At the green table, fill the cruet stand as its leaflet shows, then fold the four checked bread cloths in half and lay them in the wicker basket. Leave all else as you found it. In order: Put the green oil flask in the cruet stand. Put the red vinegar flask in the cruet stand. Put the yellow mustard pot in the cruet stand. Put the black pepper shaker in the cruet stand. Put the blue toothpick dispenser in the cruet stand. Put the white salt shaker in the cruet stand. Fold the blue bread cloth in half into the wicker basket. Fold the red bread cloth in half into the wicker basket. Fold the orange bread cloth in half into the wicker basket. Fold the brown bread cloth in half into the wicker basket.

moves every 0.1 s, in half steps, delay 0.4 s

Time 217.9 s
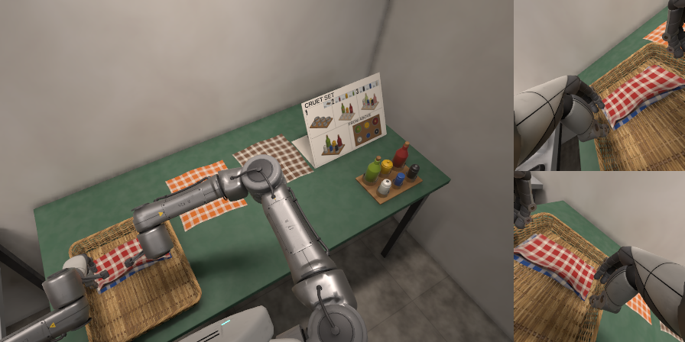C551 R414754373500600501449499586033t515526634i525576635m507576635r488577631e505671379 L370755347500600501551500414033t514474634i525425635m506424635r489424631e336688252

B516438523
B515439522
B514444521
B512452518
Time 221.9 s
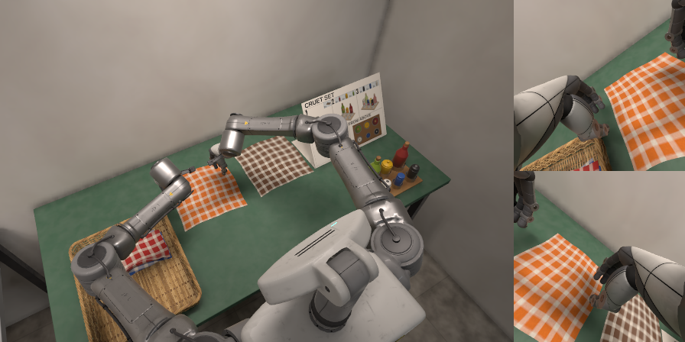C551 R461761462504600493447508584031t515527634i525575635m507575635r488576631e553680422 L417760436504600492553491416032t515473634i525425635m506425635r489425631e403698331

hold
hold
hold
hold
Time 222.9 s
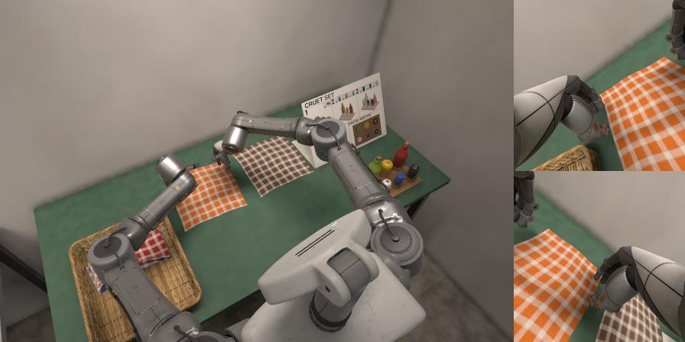C551 R462763467505600493447509585031t515527634i525575635m507575635r488576631e552683422 L418763441505600493553491416032t515473634i525425635m506425635r489425631e408700336

R503504497 L502504499500502500500
R503512497500502500500 L502512499
R503520497 L500520500500504500500
R504526499500504500500 L501526502
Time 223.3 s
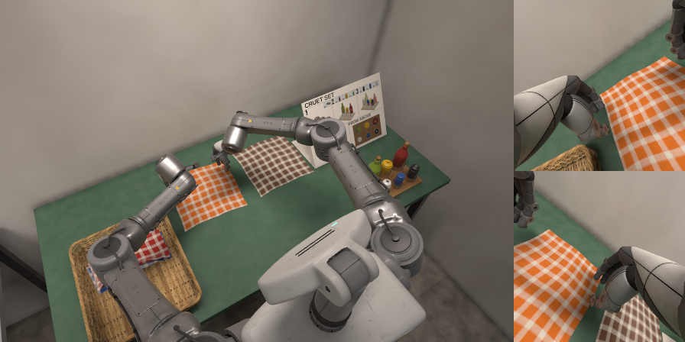C551 R462763466505600493447509585031t515527634i525575635m507575635r488576631e552683422 L418763441505600493553492416032t515473634i525425635m506425635r489425631e407700335

R504532499500504500500 L501532502498504501500
R506536498500504500500 L501536504498504501500
R505538496500506500500 L501536504500504500500
R506536498500506500500 L501536502500506500500
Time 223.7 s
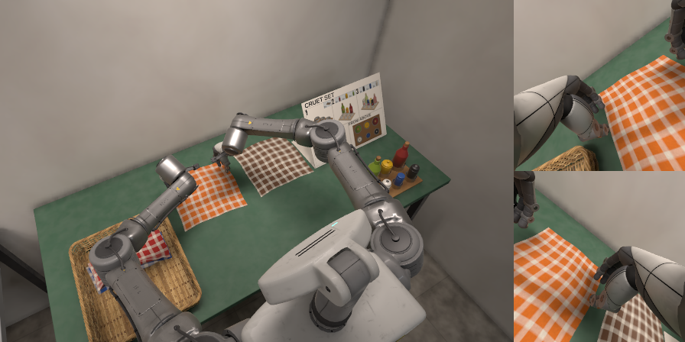C551 R462766466504600492448509585031t515527634i525575635m507575635r488576631e551685421 L418767441504600493551491415032t515473634i525425635m506425635r489425631e409702336

R503536497500504500500 L501536502500506500500
R503536497500504500500 L501536502500504500500e522514512
R504534499499504498500 L501534502500504500500
R506530498499504498500 L501532502500504500500
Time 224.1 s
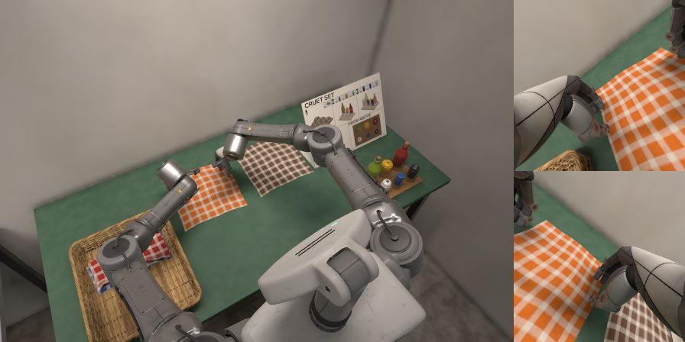C551 R463775467504600492452509587031t515527634i525575635m507575635r488576631e550690420 L418775443504600491549490413032t515473634i525425635m506425635r489425631e412706337

R505528496500504500500 L501528502500504500500
R503522497 L500522500
R501514498500502500500 L502514499502502499500
R501510498500502500500 L502508499
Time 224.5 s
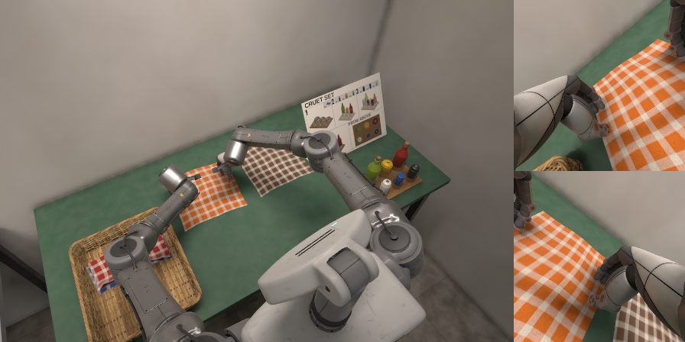C551 R463782467505599491454511588031t515527634i525575635m507575635r488576631e547695419 L418782444504599490545490411032t515473634i525425635m506425635r489425631e415709339

L499502498
hold
hold
L501498498
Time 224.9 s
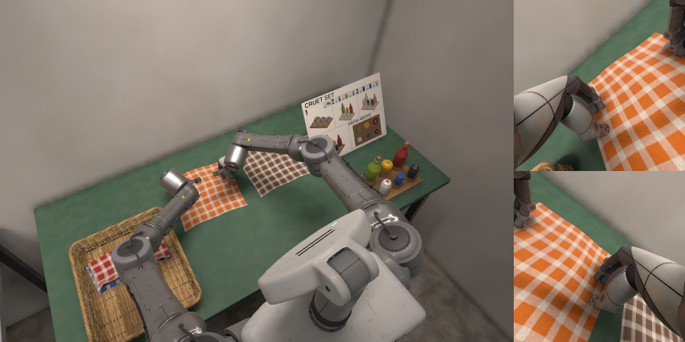C551 R464787467505599490456511589031t515527634i525575635m507575635r488576631e546697418 L417787444504599490544489411032t515473634i525425635m506425635r489425631e417711339

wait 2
R503500497 L501500496
R503502495
R503504495 L503502495
R503506495
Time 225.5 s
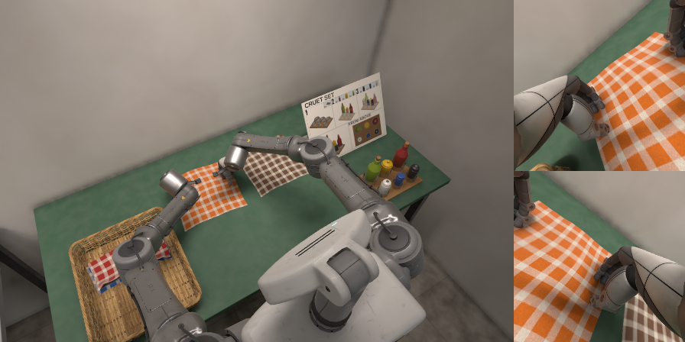C551 R464788467505599490456511589031t515527634i525575635m507575635r488576631e546697418 L417788445504599491543490411032t515473634i525426635m506425635r489425631e417712339

L501502498
R503506495 L501504498
R504506493 L502504493
R506506490 L506504490
R507506488 L507504488
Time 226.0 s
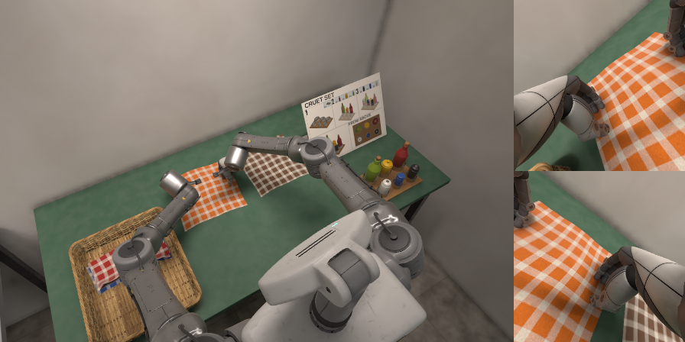C551 R464788467504600491456510589031t515527634i525575635m507575635r488576631e546698418 L417788444504600491544490410032t515473634i525425635m506425635r489425631e417712339

R508506485 L506504486
R508506483i499497500 L506504486i500504499
R508506483i499494499 L506504486
R508506483i499492499 L506504486i500506499
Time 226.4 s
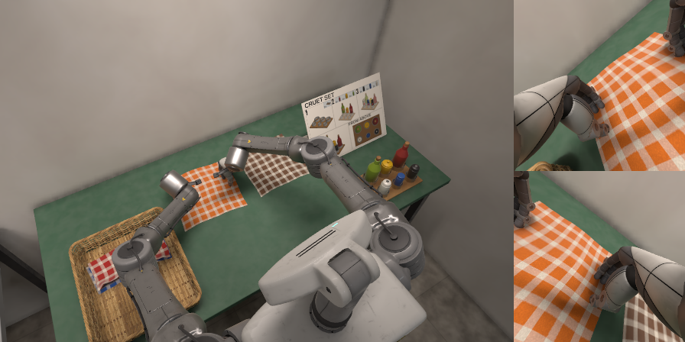C551 R464788466504600491456510590032t515527634i525577636m507575635r488576631e546697418 L418788444504600492544491410033t515473634i525423636m506426635r489425631e417712339

R508504485i499489498 L506504486i500506499
R508504485i499490498 L506504486
R506502486i500492499 L506504486i500506499
R506502486 L506502486i499506500
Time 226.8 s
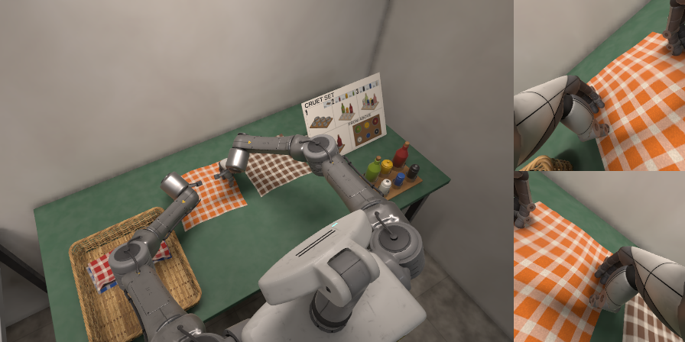C551 R465788464504600492456509590034t515527634i525580636m507575635r488576631e548696419 L419788442504600492544491410033t515473634i525423635m506426635r489425631e415713337

R506502486i500500501 L506504486
R506502486i500504500 L507504488i499500500
R505504488i500505500m500497500 L507504488498500499500i500497500
R505504488i500504500m500496500 L506504486m500503500
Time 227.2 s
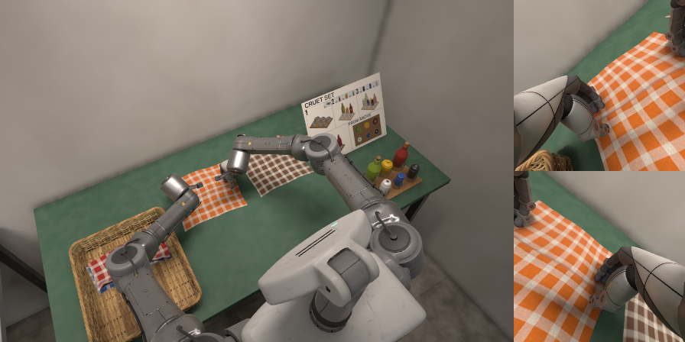C551 R466788462504600491456510589030t515527634i525570635m507577635r488576631e550695419 L419788440504600492544491410031t515473634i525428635m507424635r489425631e413713335

R506504486 L506504486m500504500
R506504486m499494500 L506504486
R506504486 L506504486i500499500m500505499
R505504488m499494500
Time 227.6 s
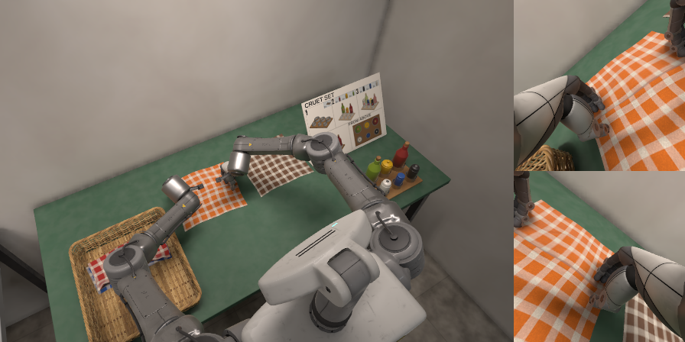C551 R467788461504600491456510589032t515527634i524574635m507578635r488576631e550695420 L420788438504600491543490410032t515473634i524427635m507423636r489425631e412713334

Ri501499500m500494500 Lm500505499
Ri501499501 Lm500502500
Lm500499500
Lm500497501
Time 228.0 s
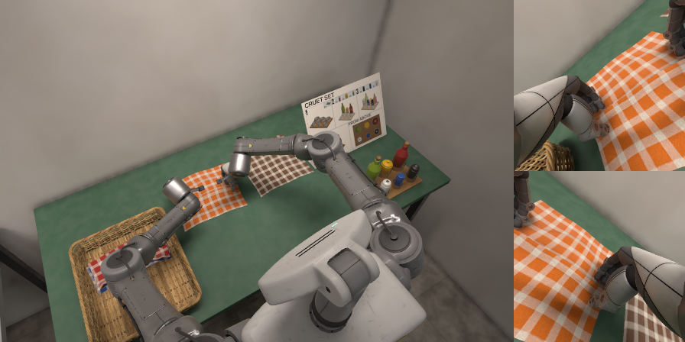C551 R467788459504600491456510589032t515527634i524575635m506576636r488576631e552694420 L421788437504600491543490410032t515473634i525425635m507426635r489425631e411714333

Ri500501500
Rm500498499 Li500501501
Rm500500499 Lm500499500
Rm500503500 Li501502500
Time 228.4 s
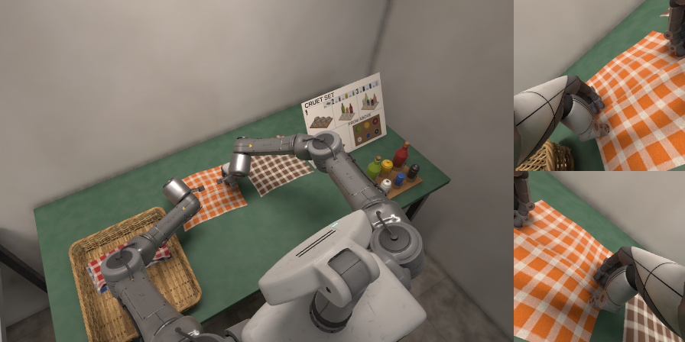C551 R468788459504600491456510589030t515527634i525574636m506573636r488576631e552694420 L421788437504600491543490410031t515473634i525425635m507427635r489425631e411714333

Rm500504500
Rt500501500i500498499m500502500r500499500 Lt500499500i500503500m500501500r500501500
R501504496502500499500i500498500r500498500 L503506497501500502500
R501504496504500501500m500499500r500499500 L503506497502500501500t500498500m500501500
R501504496505500503500t500501500i499500500m500501500r500497500 L503506497504500501500t500497499i500503499r500504500
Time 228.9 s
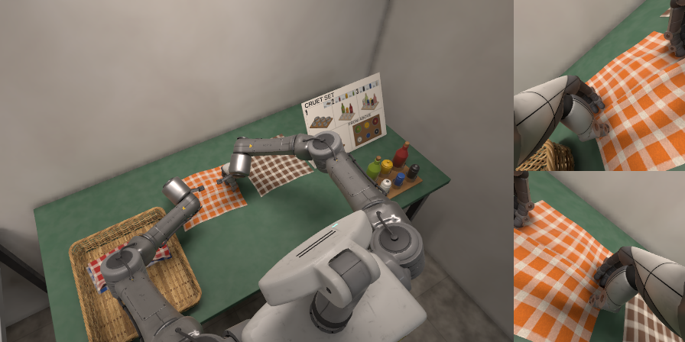C551 R468788459504600491456510589030t515527634i525575636m506572635r488576631e552694420 L421788436504600491543490410032t515473634i525425636m507425635r489425631e411714333

R501504498505500503500t500506499i500497499m500499500r500495500 L503506497505502503500t501492498i500505498m500502499r500507500
R501504498504500501500t500502500i500497500m500498500r500498500 L501504498505500503500t500498500i500503500m500503500r500502500
R501502498504500501500i500499500m500501500r500497500 L501504498505500503500t500497500i500503500m500501500r500503500
R501502498505500503500t500505499i500497500m500499500r500498500 L501502498505500503500t500493498i499505499m500502499r500502500
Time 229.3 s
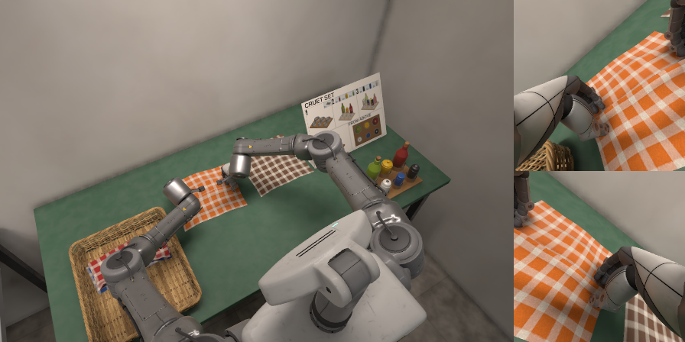C551 R468788459504600493457508590030t515528634i525574635m506573635r488574631e552694420 L421788437503600493544492410030t515472634i525426636m507426635r489426631e411714332

R501502498505500503500t500501500i500499500 L501504498505500503500t501485496i499509498m500505499r500504500
R502502499504500501500t500503501i500497501m500497501r500498500 Lt501486496
R500502500t500501501i500497501m500497501r500497500 L501502498502500499500t500491497i499508498
Rt500503500i500496500m500496500 L500500500t499495498i500506498m500503499r500503500
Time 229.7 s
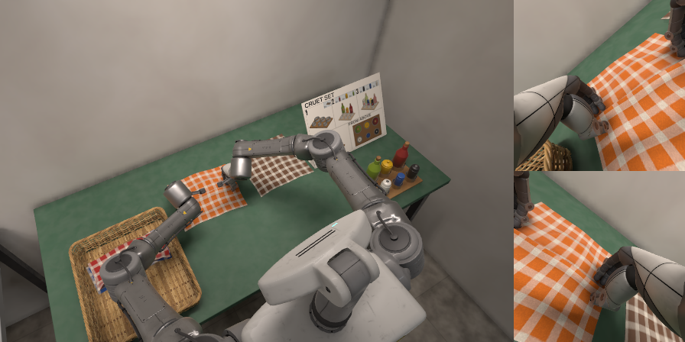C551 R467788459501600497456503590026t515531634i525573635m506572635r488570631e552693420 L421788437501600497544497410022t516468634i525430635m507428635r489431631e410716330

R502502499500500500500t501504500i500494500m500495500r500497500 Lt499497500i500505499
Rt501504500m500495500r500497500 L500500500501500502500t499497500
R502502499t500504499i500496499m500499500r500497500 L500498500t499497499m500502500
R499504498500500500500t501512497i499492498m500497499r500495500 Lt499495499i499505499m500503500r500502500
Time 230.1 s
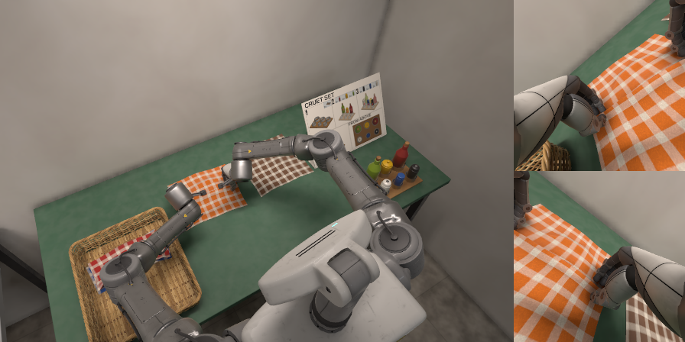C551 R467788460500600500456500590021t516533635i525570636m506570635r488567631e552693420 L421789437500600500544500410002t518454630i524438633m507433634r489434631e410717330

R499504498t502517494i499488496m500496498 L500500500502500499500t499495499
R501502498502500499500t501515495 L500500500t499494499r500502500
Rt500509497i499492497m500497499 L498500501t500493498i499506498m500503500r500502500
Rt500507498r500499500 Lt500493498r500502500
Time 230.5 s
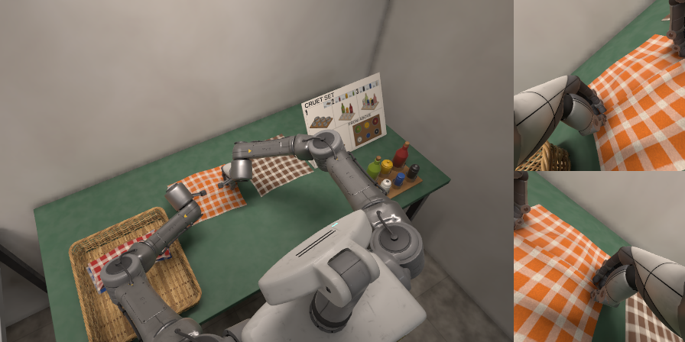C551 R467788460500600500456500590012t516538634i525567636m506565635r488564631e552693420 L421789438499600500544500410001t518454631i524439634m507435634r489436631e410717330

R500500500t500507498 L500500500t500493497r500502500
Rt500507497i499493498m500497499r500499500 Lt500492497i500507497m500503499r500502500
Rt500508497r500499500 Lt500492497
R501500498501500502500t500508497 Lt500492497
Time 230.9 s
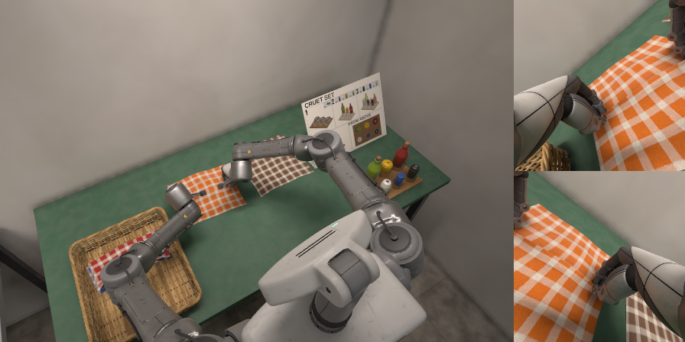C551 R467789461500600501457499590000t518548631i525562634m506562634r488560631e552693420 L420789438500600501543501410000t518454631i524439634m507437634r489439631e410717330

Rt500508497i499493497m500497499 Lt500492497i499508498
Rt500508497r500499500 Lt500492497
Rt500508497 Lt500492497
Rt500508497 Lt500491497m499503499r500501500
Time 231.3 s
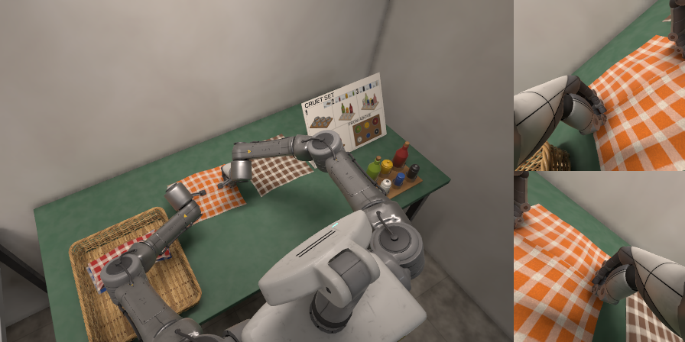C551 R467789461500600501457499590000t518547632i525561635m506562634r488559631e552693420 L420789438500600501544501410000t518454631i525439634m507438634r489441631e411717330

Rt500508497 Lt500491497
R500498500498500499500t499504498i499495498m500498499r500502500 Lt500495498i499505498m500501499r500499500
Rt499496501i500499500m500501500r500504500 L502498499498500499500t499502501i499500500m500499501r500496500
R500496500498500499500t498487503i500506501m500506501r500510500 Lt498511502i500494500m500494501r500491500
R501494498496500499500t498489503i500504501m500503501r500506500 L502496499496500499500t498509502i500496500m500497501r500494500
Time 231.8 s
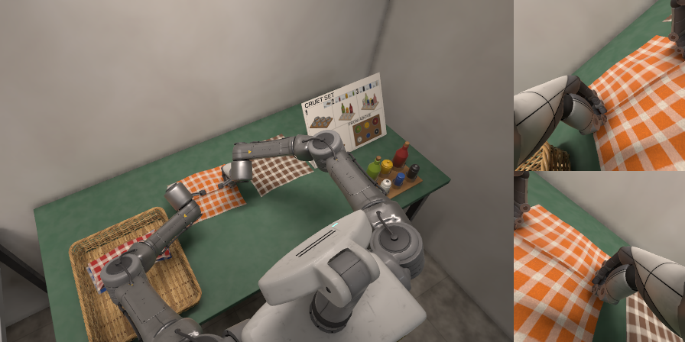C551 R467789461499600501456499590000t518548632i525561634m506562634r489558631e552693420 L420789438500600501544501410000t518455632i525439635m506439634r489442631e410717330

R501490498493500498500t498488502i500507501m500505501r500507500 L499490498495500497500t498511502i501491501m500494501r500493500
R500488500493500496500t498491500i500507500m500506500r500507500 L500486500493500496500t498509501i500490501m500491501r500493500
R500486500493498496500t498490500i500509500m500510500r500509500 L500486500491500496500t498510500i500490500m500490500r500490500
R500486500493498496500t499492500i500508500m500509500r500508500 L501486502491500496500t499508500i500492500m500492500r500491500
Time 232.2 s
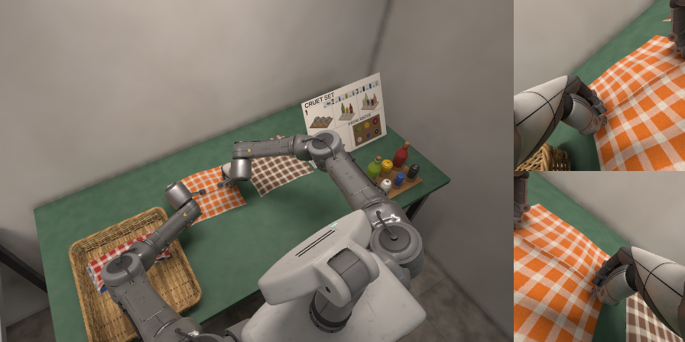C551 R467788461501600498456502590011t517538634i525565635m506566635r488566631e552693420 L420789438500600499544499410009t517462633i524437634m506436635r489435631e411717331

R502490501493500498500 L501488502493500498500
R500494500495500497500 L500494500495500497500m500498500
R502502499498500499500i500501500 L499502498t500501500
R501506498 L499506498
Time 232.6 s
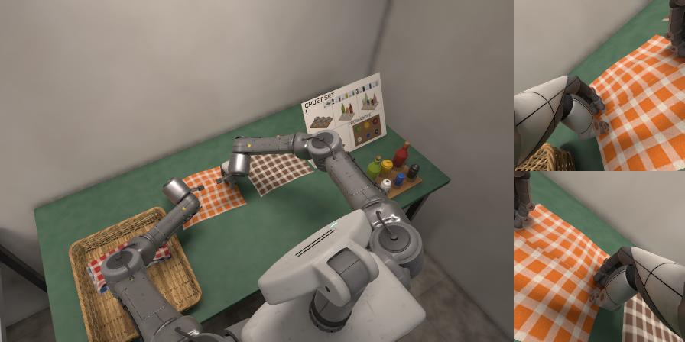C551 R467786461504600493456508589031t515527634i525574635m507574635r488575631e551693420 L420786439503600493544492410031t515473634i525425635m506425635r489425631e411713333

R501508498 L501508498
R501506498 L501506498
hold
R501500498 L501500496
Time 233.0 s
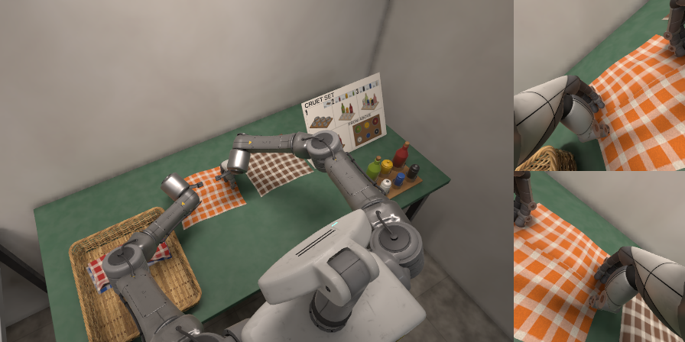C551 R467787461505599490456511589035t514525634i525576635m507577635r488577631e551694420 L420787439505599491543489411035t514475634i525423635m506423635r489423631e412713334

hold
hold
hold
R501500498 L501500498
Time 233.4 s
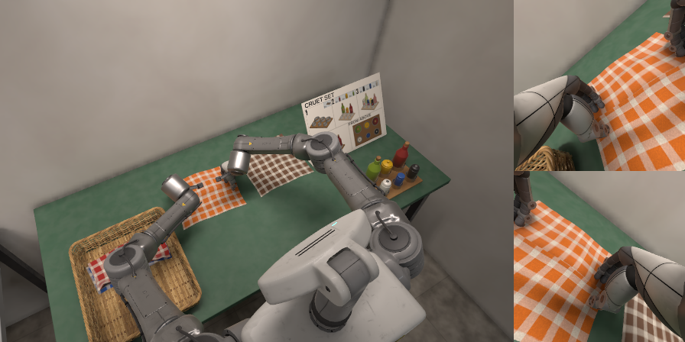C551 R467788461505599490456511589035t514525634i525576635m507577635r488577631e550694420 L420788439505599491543489411035t514475634i525423635m506423635r489423631e413713334

R501502496 L501502498
R501506496 L501504498
R503508495i501501500 L501506498
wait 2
R502506493 L503506495
R504506491 L504506491
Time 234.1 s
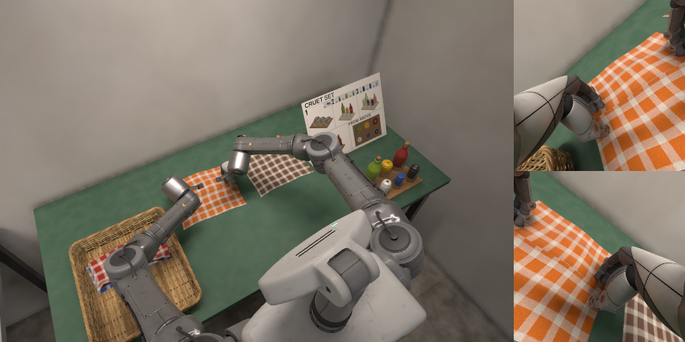C551 R467788461505599491456510589035t514525634i524576635m506576635r488577631e550695420 L420788439505599491543490410035t514475634i525424635m506424635r489423631e413714334

R505506488 L505506488
R506506486i500500501 L507506488
R506506486 L506504486
R506506484i500497501 L506504486i500504500
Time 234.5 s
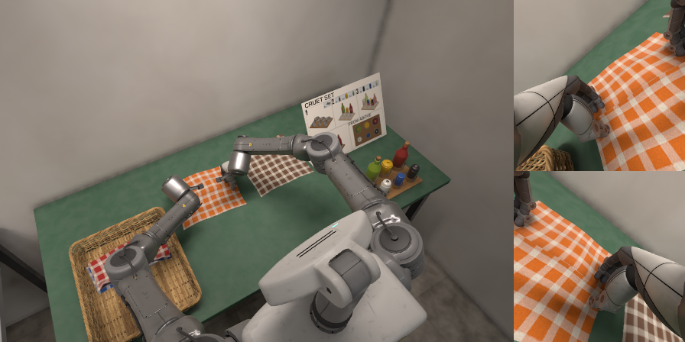C551 R467788461504600491456510589036t514525634i525577635m507577635r488577631e550695420 L420788439504600491544490410035t514475634i525423635m506423635r489423631e413714334

R506506484i500494500 L507504488i500506500
R506506484i500492499 L505504488i500507500
R506506484i500490498 L507506488i500509499
R506506486i500489498 L506506486i499509499
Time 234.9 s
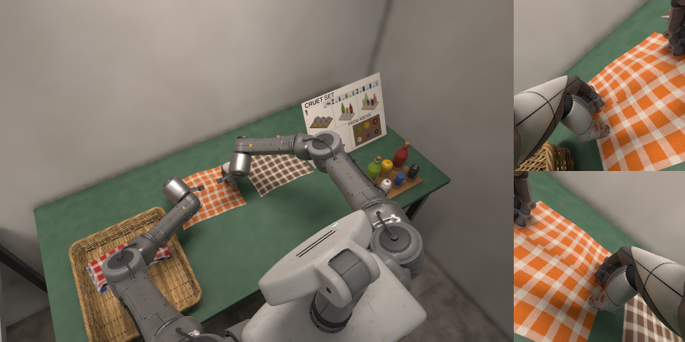C551 R468788460504600492456509589038t514525634i525582636m507577635r488577631e552694420 L421788437504600492544491411038t514475634i525418636m506423635r489423631e411715332

R508504485i499490498 L506504486i499510499
R509504487 L504504486i499509499
hold
Ri500503501 L502502493i500505499
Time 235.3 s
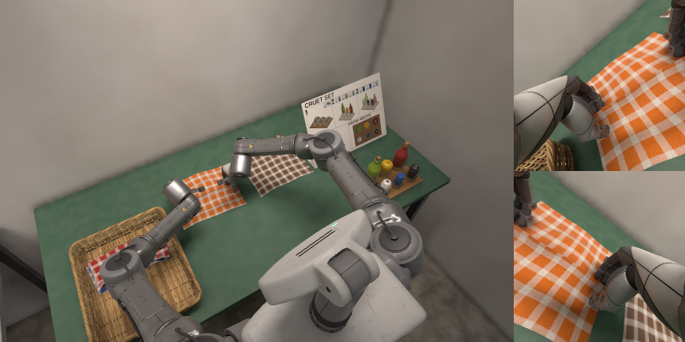C551 R468788458504600491456510589036t514525634i525578636m507577635r488577631e552693421 L422788436504600492544491411037t514475634i525421636m506423635r489423631e410715331

Ri500505501m500498500 Li500503499
Rm500497500 Li500501499
Ri500503500 Li500496500
Li500494501
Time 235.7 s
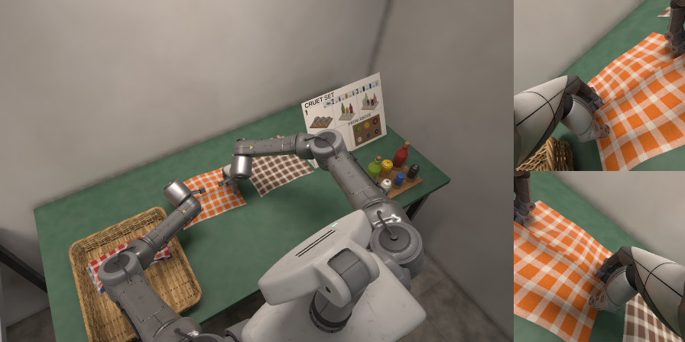C551 R469788457504600491456510589034t514525634i524571634m507578635r488577631e553693421 L422788434505600491544490411033t514475634i525428635m506423635r489423631e410715330

R503502495m499497500
Ri501502501
Rt500502500i500500501r500499500 Lt500498500i500501500m500502500r500502500
R501502498500502500500t500503499m500499500r500496500 L501502498501500502500t500497500m500501500r500504500
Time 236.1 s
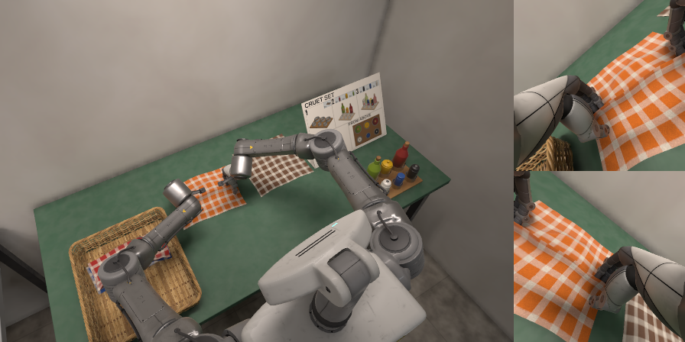C551 R469788457505599491456510589035t514525634i524576635m507578635r488577631e553693421 L422788434505599491543490410034t514475634i525426635m506422635r489423631e410715331

R501504498502502501500t501508498i500497499m500498499r500494500 L500502500502500501500t501492499i500504500m500502500r500506500
R502504499t500502500i500497500m501497500r500498500 L500502500502500501500t500498500i500502500m500503500r500502500
R502504499502500501500t500502500i500497500m500499500r500497500 L500502500502500501500t500498500i500503500m500505500r500502500
R500502500t500505499i500495499m500499500r500498500 L500502500502500501500r500501500
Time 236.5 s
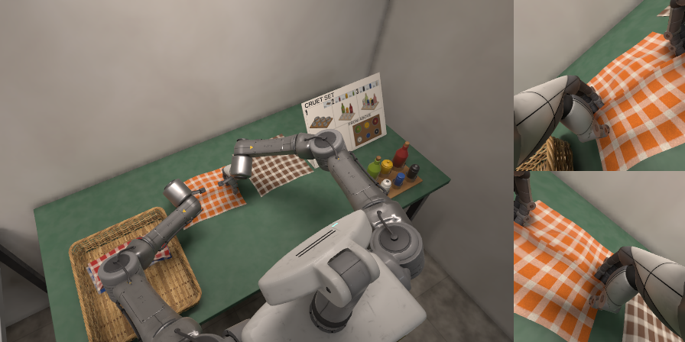C551 R469788457504600491456510589033t515526634i525575636m506575635r488576631e553693421 L422788434504600491543490410033t515473634i525426635m506423635r489424631e410715331

R502502499502500499500t500500501i500499500m500499500r500497500 L500500500502500501500t500497500i500502500m500501500r500504500
R500502500504500501500t500502501i500497500m500496500 L500500500502500501500t500499500m500501500r500502500
Rt500501501i500497501r500497500 L500500500504500501500t501497500i500503500m500504500r500504500
R500500500502500501500i500497500m500496500 L498500501t500497500m500504500r500502500
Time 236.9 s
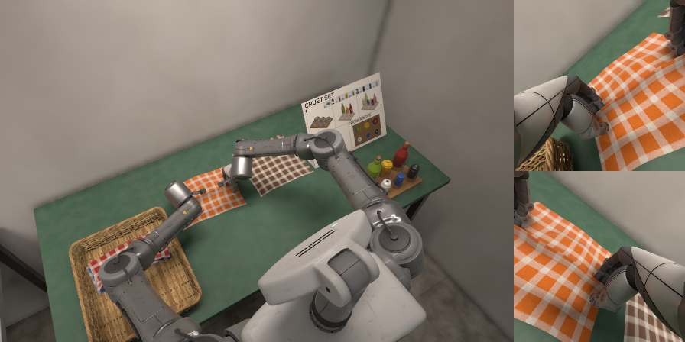C551 R469788457503600493457507590026t515531633i525572635m506573635r488571631e553693421 L422788435503600493544493410026t515470634i524429635m506427635r489428631e410716330

R500502500502500501500t501504500i500496500m500496500r500497500 L498500501502500501500t501496500i500504500m500504500r500504500
R500502500502500501500m500496500 L500500500503500503500m500505500
R502500499504500501500t500504499m500501500r500496500 L500500500t500497499i500501500m500501500r500504500
R502500499t501509497i500494498m500498499r500495500 L500500500504500501500t500500501m500501500r500501500
